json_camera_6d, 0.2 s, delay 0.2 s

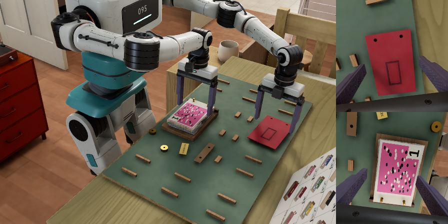R 95 -20 1321, -3 82 57, -84 -33 43, 109. L 374 35 1305, -2 81 58, 80 36 -48, 119. Base. Camera 844, 1 -81 -58
{"right": {"position": [0.095, -0.020, 1.321], "rotation": [-0.543, 0.462, -0.701, -0.839, -0.326, 0.435], "gripper": 0.109}, "left": {"position": [0.374, 0.035, 1.305], "rotation": [0.601, -0.459, 0.654, 0.799, 0.363, -0.480], "gripper": 0.119}, "base": [0.000, 0.000, 0.000]}

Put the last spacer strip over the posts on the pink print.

{"right": {"position": [0.110, 0.032, 1.240], "rotation": [-0.543, 0.476, -0.691, -0.840, -0.324, 0.436], "gripper": 0.036}, "left": {"position": [0.374, 0.035, 1.305], "rotation": [0.602, -0.459, 0.654, 0.799, 0.363, -0.480], "gripper": 0.119}, "base": [0.000, 0.000, 0.000]}
